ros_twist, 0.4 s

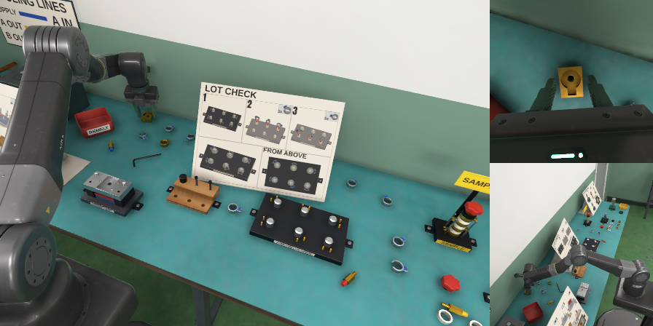R 777 262 26, 16 6 -98, 37 -93 0, 50. Base. Camera -40 -415 716, 70 23 -68, 36 -93 5

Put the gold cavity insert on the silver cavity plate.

twist: {linear: {x: -0.001, y: 0.002, z: -0.004}, angular: {x: 0.00, y: 0.00, z: 0.00}}
gripper: {position: 0.010}
cmd_vel: {linear: {x: 0.000, y: 0.000}, angular: {z: 0.000}}
